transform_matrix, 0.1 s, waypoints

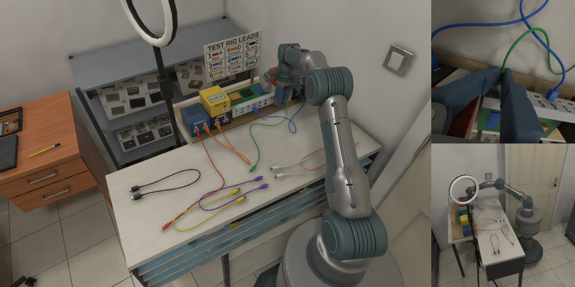R 682 -250 60, 1 5 -100, 1 100 5, 8. Base. Camera -101 427 873, 63 -27 -73, -45 -89 -6
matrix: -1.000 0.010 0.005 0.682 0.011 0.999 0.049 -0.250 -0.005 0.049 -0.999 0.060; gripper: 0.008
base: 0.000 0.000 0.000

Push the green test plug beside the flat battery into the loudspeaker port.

matrix: -1.000 0.010 0.021 0.688 0.011 0.999 0.044 -0.250 -0.020 0.044 -0.999 0.061; gripper: 0.006
base: 0.000 -0.001 0.000
